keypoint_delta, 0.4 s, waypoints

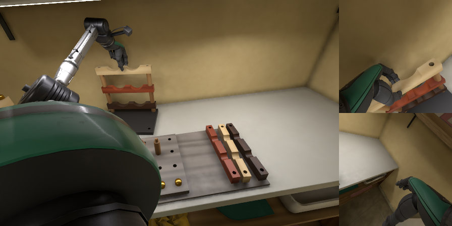R 409 190 80, 0 100 0, 82 0 57, 96, tips 15 -12 123, 21 106 124, 4 106 125, -13 107 122, -28 104 102. L -235 244 755, 1 100 9, -5 9 -100, 21, tips 15 -28 124, 24 -64 126, 6 -64 126, -10 -43 56, -22 -42 51. Base. Head 56 33. Camera 523, -3 57 82, 100 6 0

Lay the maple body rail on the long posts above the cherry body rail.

R500500500 L500491500501499504500500495t500501500i500499500m500499500r500500500l500500500
